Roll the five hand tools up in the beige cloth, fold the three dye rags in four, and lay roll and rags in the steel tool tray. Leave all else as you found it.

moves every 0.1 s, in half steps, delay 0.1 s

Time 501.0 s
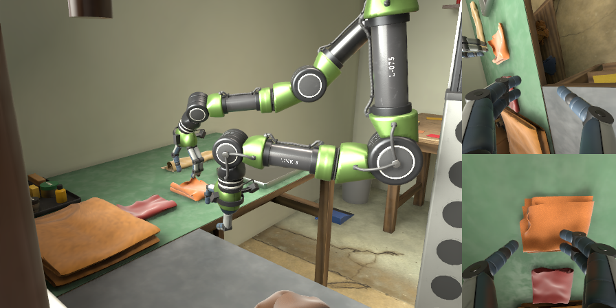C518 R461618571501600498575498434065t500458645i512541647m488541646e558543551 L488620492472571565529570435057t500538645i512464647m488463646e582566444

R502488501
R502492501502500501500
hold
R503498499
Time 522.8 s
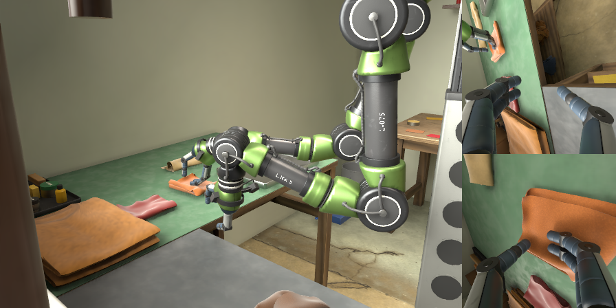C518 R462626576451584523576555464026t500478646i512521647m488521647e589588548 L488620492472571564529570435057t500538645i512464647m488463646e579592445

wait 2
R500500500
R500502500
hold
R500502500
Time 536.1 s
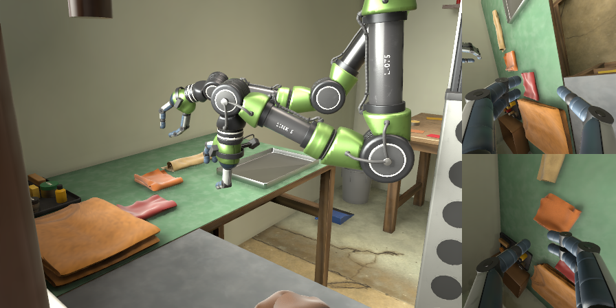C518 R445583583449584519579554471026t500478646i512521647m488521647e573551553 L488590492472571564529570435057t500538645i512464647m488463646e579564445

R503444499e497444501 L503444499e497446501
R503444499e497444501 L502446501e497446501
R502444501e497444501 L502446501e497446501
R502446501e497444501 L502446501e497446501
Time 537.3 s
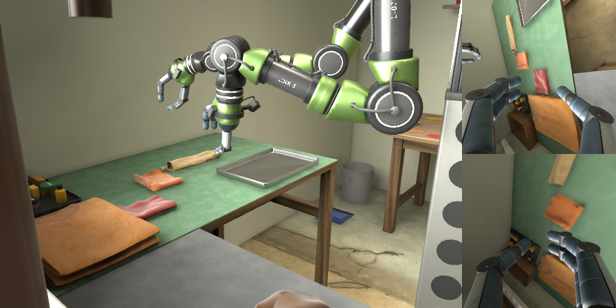C518 R445561583449584519579554471026t500478646i512521647m488521647e573528553 L488568492472571564529570435057t500538645i512464647m488463646e579540445

R513500495498502503500t500499500i500501500m500501500 L501500491500498500500t500498500i500502500m500502500
R529506486494504505500t500493500i500507500m500507500 L501504481498494499500t500490500i500510500m500510500
R556518471485510507500 L500512461495486497500t500497500i500502500m500502500
R580528461479516510500 L499518446495480494500t500492498i500507498m500506499
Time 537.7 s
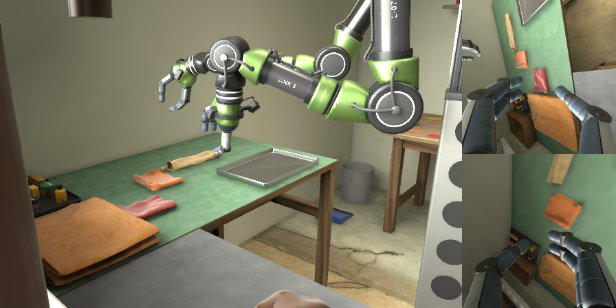C518 R447562582448584518577555469033t500474646i512525647m488524647e575529553 L488569491471571564530570435048t500533646i512468647m488468647e580540445

R599536452474520513500 L499524431493476493500t500495500i500506500m500505500
R608540448471522517500 L498528426491474492500i500505500m500505500
R613542445470522516500 L496530422491472492500t500497501i500503501m500504501
R613544445470522516500 L496530422491472492500t500496499i500503499m500503499
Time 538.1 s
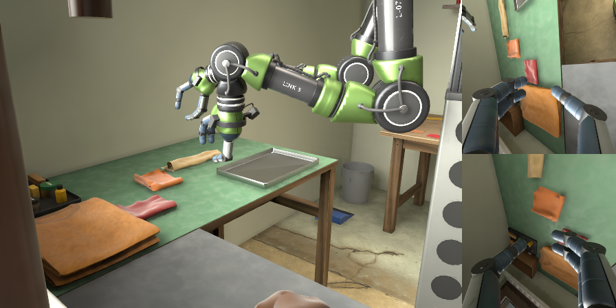C518 R463568574443582512569555452040t500471646i512528647m488528647e590536549 L487573479466575557542566437037t500528645i512474647m488473646e582539446

R613544445470522516500 L496530422491472492500t500489497i500509498m500508498
R613544445470524516500 L496530422490472490500t500500501i500501500m500501500
R613544445470524516500 L496530422490472490500t500503501i500498501
R615544443469524517500 L496530422490472490500
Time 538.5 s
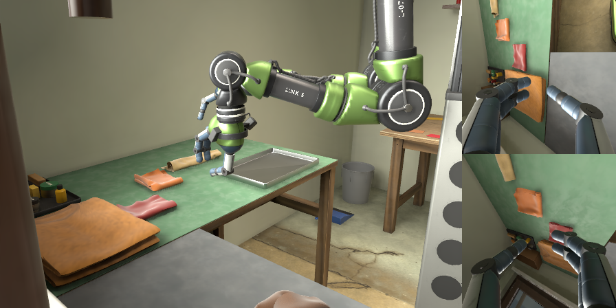C518 R481576564437578506557551435040t500471646i512528647m488528647e610540546 L486578466462579547555561442028t500523645i512478646m488477646e583539448

R615544443469522517500 L495530419491472492500
R613544445469522517500 L498532418491472492500
R611548445467522516500 L502534412490470490500
R609552444467524516500 L511540403488468489500
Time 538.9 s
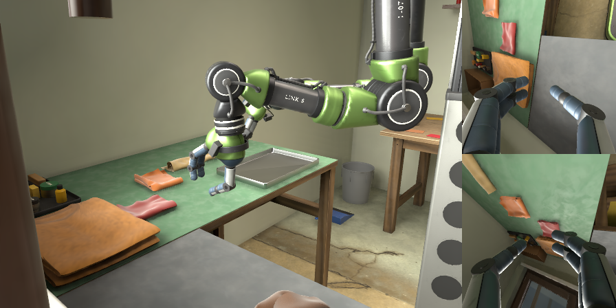C518 R500583555431572501543543420040t500471646i512528647m488528647e629540546 L485584453459583537566555449034t500526645i512475647m488475646e581540450

R609556444467524516500 L518544393489466488500
R608556446467524516500 L522548387489464488500
R608558446467524516500 L523548385489464488500
R608560446467524516500 L524548383488464489500
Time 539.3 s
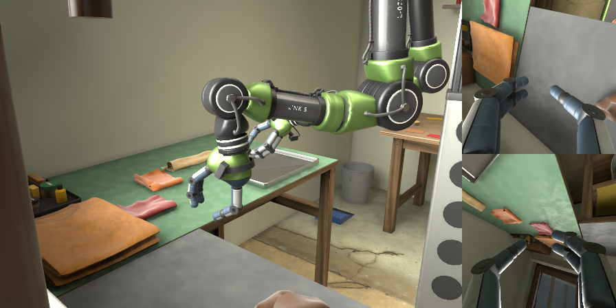C518 R517592545424565498527530409040t500471646i512528647m488528647e643538551 L487591435459588524578547460034t500526645i512475647m488475646e579540452

R608560446467524516500 L524548383486464488500
R607560447469522517500 L526550384486464488500
R601558448469522517500 L524548388486464488500
R596554452470522516500 L522546394488466489500
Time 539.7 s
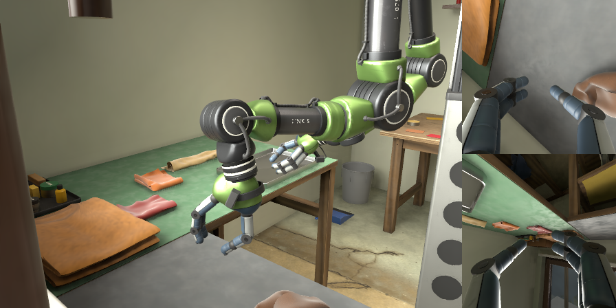C518 R535602536418557498512514402040t500471646i512528647m488528647e647535562 L491600415461592510588540474034t500526645i512475647m488475646e575540453

R578542461475518512500 L517536415491472492500
R556530471483512508500 L511526437493480493500
R531518483 L508514464
R514510490494502501500
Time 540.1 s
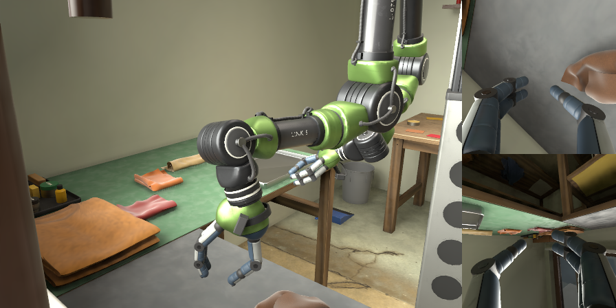C518 R547609530413550499502502400040t500471646i512528647m488528647e640535571 L494606401465594501593535486034t500526645i512475647m488475646e569541451

hold
hold
R503500499
hold
hold
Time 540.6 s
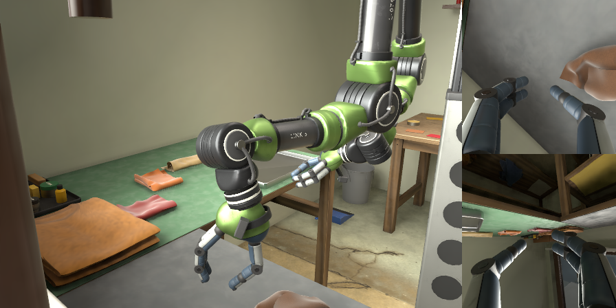C518 R548609529413550499501500400040t500471646i512528647m488528647e638535571 L494606400466594499593534487034t500526645i512475647m488475646e568541450

L503502499500496500500i500501500
L506506499501490498500t500496499i500504499m500503499
L508512496503482495500t500500501i500501500m500499500
L512518494503474492500t500497499i500503499m500502499
L513524492504466491500t500501500i500499500m500500501
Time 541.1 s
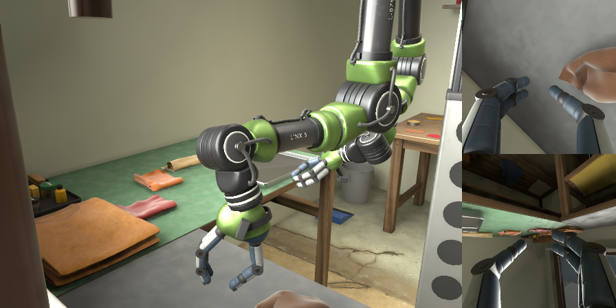C518 R548609529413550499501500400040t500471646i512528647m488528647e638535572 L494607400467594498594533491031t500525645i512477646m488476646e568541450

L514528490505462489500
L514528490506462487500
L515530489506460487500
L515530489506460487500
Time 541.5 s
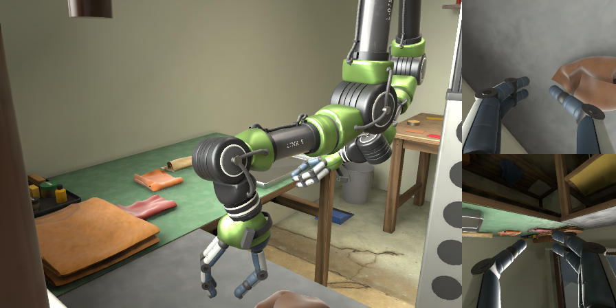C518 R548609529413550499502500400040t500471646i512528647m488528647e638535572 L497611398473596495596527511031t500525645i512477646m488476647e565541448

L515528489505460489500
L517528490505462489500
L514524490505466489500
L512520494506472492500
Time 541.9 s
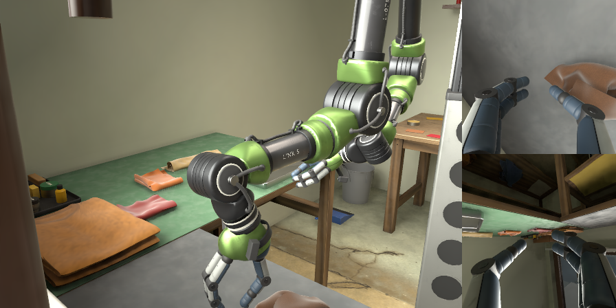C518 R548609529413550499502500400040t500471646i512528647m488528647e638535572 L499617396481598493592520534032t500525645i512477646m488476647e561540445

L508514496503480495500
hold
hold
hold
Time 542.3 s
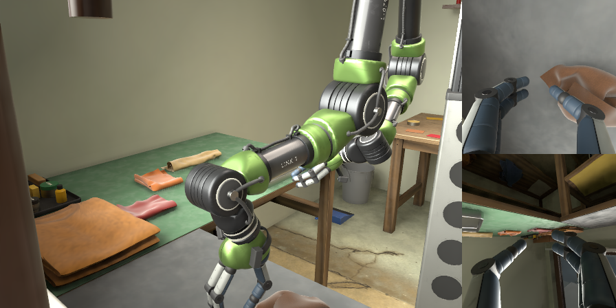C518 R548609529413550499502500400040t500471646i512528647m488528647e638535572 L501620395486599493587516546032t500525645i512477646m488476647e559540443

hold
L504510501502502497500t500499500i500501500m500502499
L509522501504502491500t500494498i500505499m500506498
L513540502509504484500t500499500i500501500m500502499
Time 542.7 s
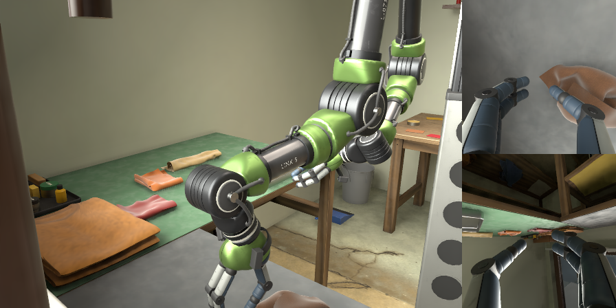C518 R548609529413550499502500400040t500471646i512528647m488528647e638535572 L501620395487599493588515546031t500525645i512477646m488477646e559540443

L518550502511504481500t500493499i500506499m500506499
L515550503511506481500t500500501i500501500m500500501
L512542504507504486500t500495499i500505499m500504499
Lt500503501i500497501m500497501
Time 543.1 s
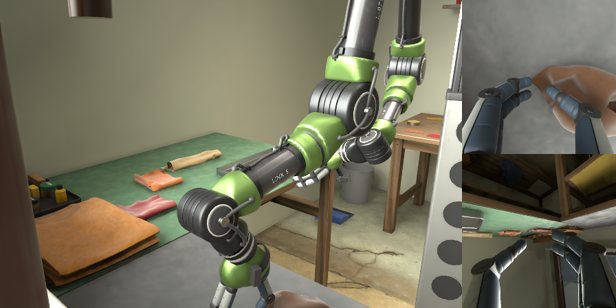C518 R548609529413550499502500400040t500471646i512528647m488528647e638535572 L503628396497600499590503544022t500520644i512481646m488481646e553539438

L505512503m500497501
L502502501501500498500
hold
hold
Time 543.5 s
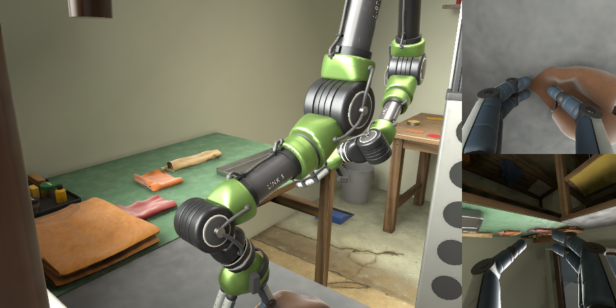C518 R548609529413550499502500400040t500471646i512528647m488528647e638535572 L504631396500600500590500544026t500522645i512479647m488479647e550538436

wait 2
L503500499
L503502499
L503504499
L502506501
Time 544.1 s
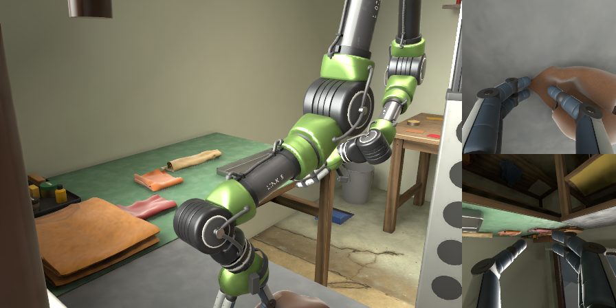C518 R548609529413550499502500400040t500471646i512528647m488528647e638535572 L504631396500600500590500544027t500522645i512478647m488479647e550538436

hold
L502506501t500501501
L502500501
hold
hold
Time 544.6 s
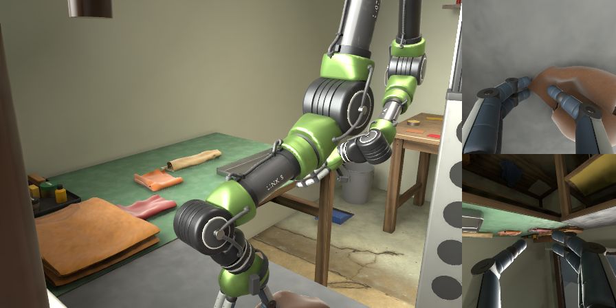C518 R548609529413550499502500400040t500471646i512528647m488528647e638535572 L504631396500600500590500544027t500522645i512478647m488478647e549538436

Lt500502500
L502500501
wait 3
L502502501
Lt500502501
hold
L502504501
hold
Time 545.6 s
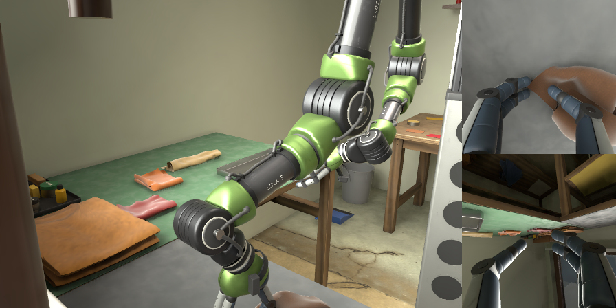C518 R548609529413550499502500400040t500471646i512528647m488528647e638535572 L504631396500600500590500544027t500523645i512478647m488478647e550538436

hold
Lt500500501i500502500m500502500
Lt500496500i500505500m500505500
Lt500495500m500505500
L500502500t500495500i500505500m500505500
Lt500501500i500505500m500505500
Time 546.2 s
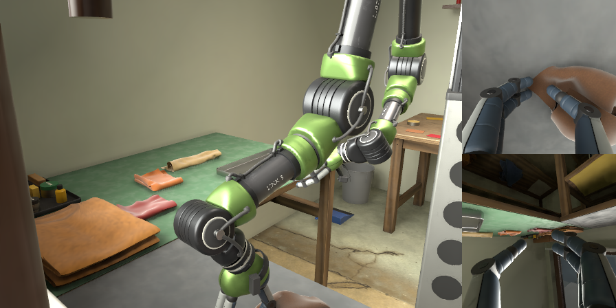C518 R548609529413550499502500400040t500471646i512528647m488528647e638535572 L504631396501600501590499544021t500521645i512482647m488483647e549538436

L498504499t500501500i500505500m500505500
Li500505500m500505500
Li500505500m500506500
Li500505500m500506500
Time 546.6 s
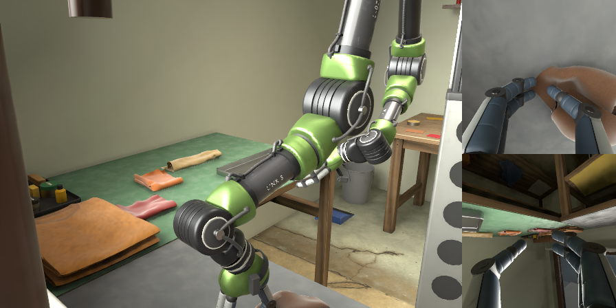C518 R548609529413550499502500400040t500471646i512528647m488528647e638535572 L504631396501600501590499544016t500522645i512488647m488488647e549538436

Li500505500m500506500
Li500506500m500506500
Li500506500m500506500
Li500506499m500506499
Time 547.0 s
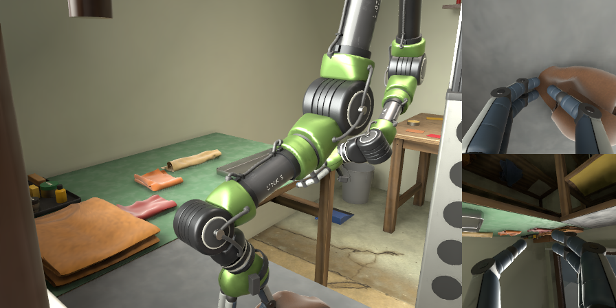C518 R548609529413550499501500400040t500471646i512528647m488528647e638535572 L504631396500600500590499544011t500522646i512494647m488494647e549538436

Lt500498500i500502499m500503499
Lt500491497i500506497m500507496
Lt500485495i500509495m500510495
L500502500t500482493i500511494m500512494
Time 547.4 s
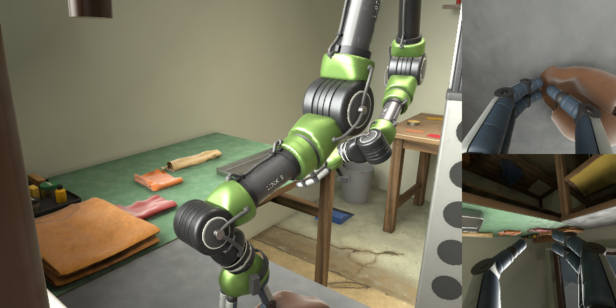C518 R548609529413550499502500400040t500471646i512528647m488528647e638535572 L504632396501600501590499544002t500519644i512499645m488500645e549538436

hold
L500500500i500507497m500507497
L503502499t500492497
L503504499
Lm500507497
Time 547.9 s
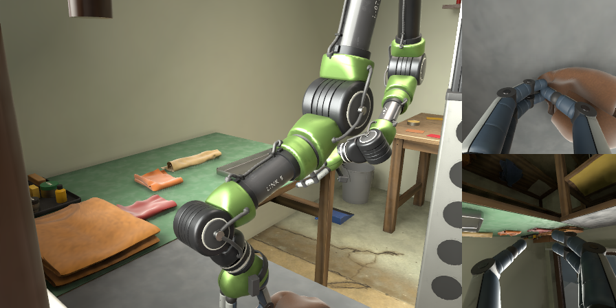C518 R548609529413550499502500400040t500471646i512528647m488528647e638535572 L504632396500600500590500544000t500511642i512504643m488504643e549538436

L502504501t500491496
Li500507497
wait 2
L503498499
L503496499499500502500
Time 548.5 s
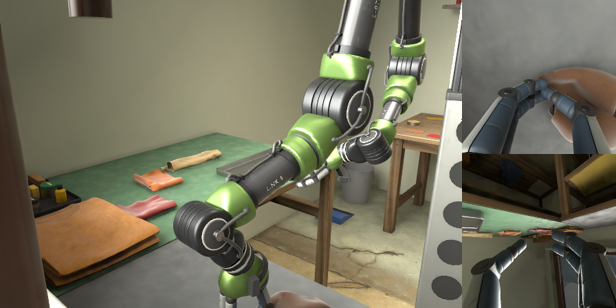C518 R548609529413550499502500400040t500471646i512528647m488528647e638535572 L504632396500600500590500544000t500511642i512505643m488505643e549538435

L503488499498500503500
L503480502497500505500
L503472502497502505500m500507496
L502470501497502505500
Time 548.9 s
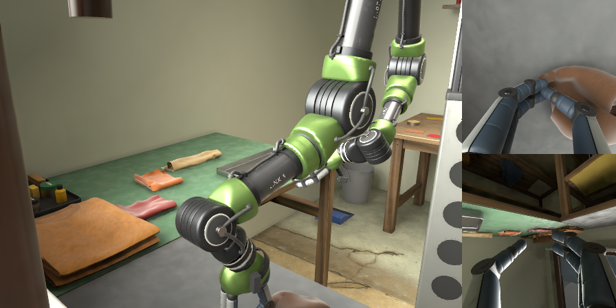C518 R548609529413550499502500400040t500471646i512528647m488528647e638535572 L504630396498600499590502544000t500511642i512505643m488505644e551539437

L502476501497500505500
L501482498
hold
hold
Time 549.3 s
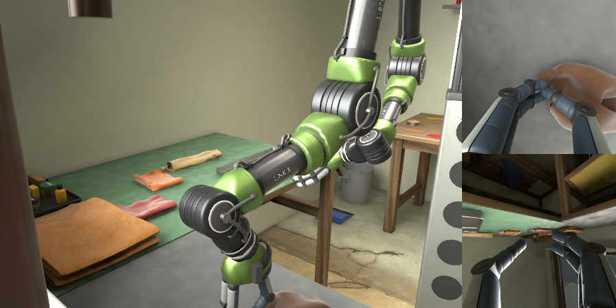C518 R548609529413550499501500400040t500471646i512528647m488528647e638535572 L504626396496600497590505544000t500511642i512505643m488505644e554539439

L502498501
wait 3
L497492505499504504500
L492482509497506508500
L480464518494512515500
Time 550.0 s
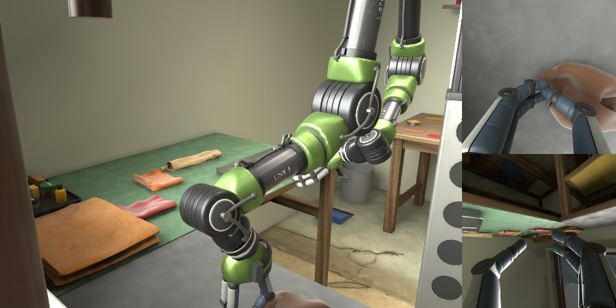C518 R548609529413550499501500400040t500471646i512528647m488528647e638535572 L504626396495600497590505543000t500511642i512505643m488505644e555539440

L471448524492514522500
L464436531491518528500
L459430535490520529500
L458430539490522529500
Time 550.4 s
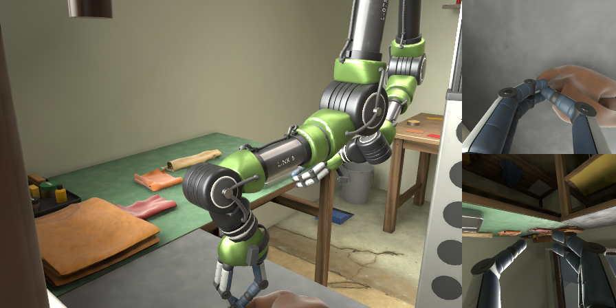C518 R548609529413550499501500400040t500471646i512528647m488528647e638535572 L499619400485599494592516536000t500511642i512505643m488505644e560540444

L459432545492522529500
L462436552495520525500
L463440557496518524500
L465444561497518522500t500504503i500495503m500495503
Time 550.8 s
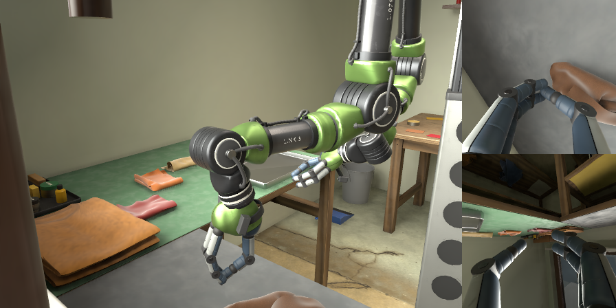C518 R548609529413550499501500400040t500471646i512528647m488528647e638535572 L492607407468595492592532524000t500511642i512505643m488505644e568541450

L475460546499512516500t500502503i500491503m500491503
hold
Lt500498501
Lt500497501
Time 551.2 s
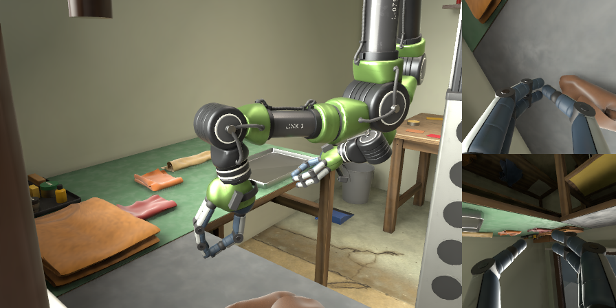C518 R548609529413550499501500400040t500471646i512528647m488528647e638535572 L487600415459591493590541516000t500513645i512498646m488498646e573540452

Lt500496500
L501500498500498500500t500503500i500490500m500490500
L503500499500494500500t500513500i500482500m500482500
L503504499501488498500i500483500m500482500
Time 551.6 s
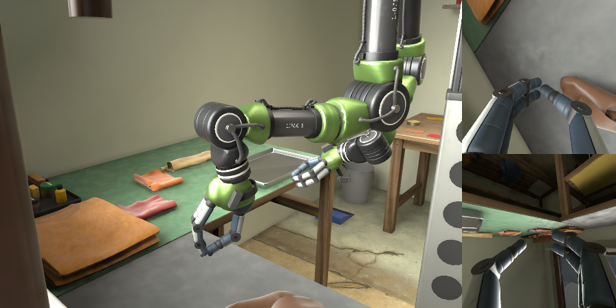C518 R548609529413550499502500400040t500471646i512528647m488528647e638535572 L487600415459591494589542516000t500511645i512494646m488495647e573540452

L503506499502476497500m500488500
L502510497503466495500t500504500
L502512497505458493500
L502514497505456493500
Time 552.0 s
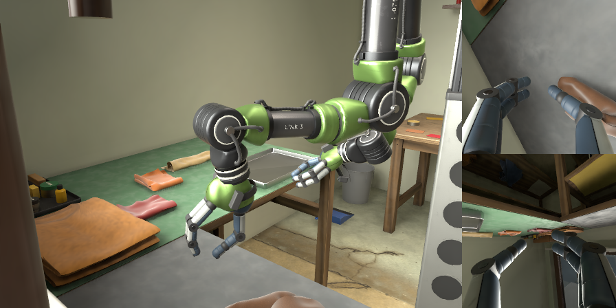C518 R548609529413550499502500400040t500471646i512528647m488528647e638535572 L487601415461591490587540527028t500523646i512478646m488478647e572540451

L502514497506454492500
L503514495505454493500
L503514495505454493500
L503514495505454493500
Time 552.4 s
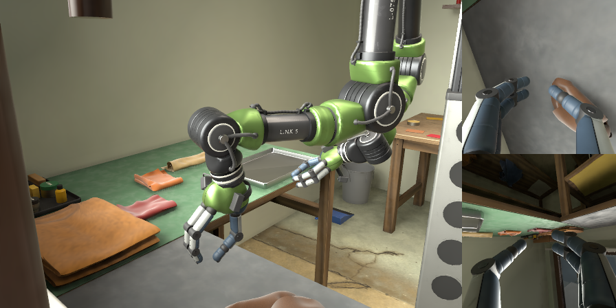C518 R548609529413550499502500400040t500471646i512528647m488528647e638535572 L487603414468593483579536550030t500524646i512477646m488477647e570541450

L503514495505454493500
L503514495505454493500
L502514497506454495500
L502514497506452495500
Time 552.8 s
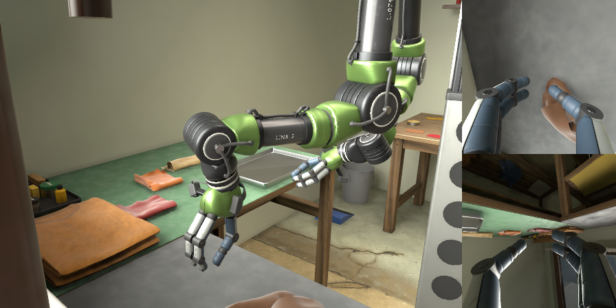C518 R548609529413550499502500400040t500471646i512528647m488528647e638535572 L488606413477595478565532570030t500524646i512477646m488477647e567541449

L503514495508452496500
L503514495508454496500
L505514496509454497500
L505514496510454500500
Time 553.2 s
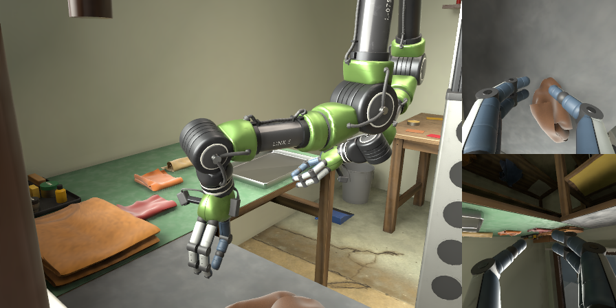C518 R548609529413550499502500400040t500471646i512528647m488528647e638535572 L488609412486596477544527586030t500524646i512477646m488477647e565541448

L505514496510454500500
L506514495510454500500
L506514495510454500500
L506514495510454500500
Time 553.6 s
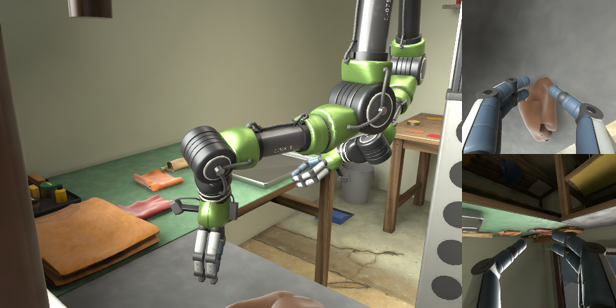C518 R548609529413550499502500400040t500471646i512528647m488528647e638535572 L489611412493598479520522596030t500524646i512477646m488477647e564541448

L505514496509454501500
L505516496509454501500
L507516497510454500500
L508514496510454500500
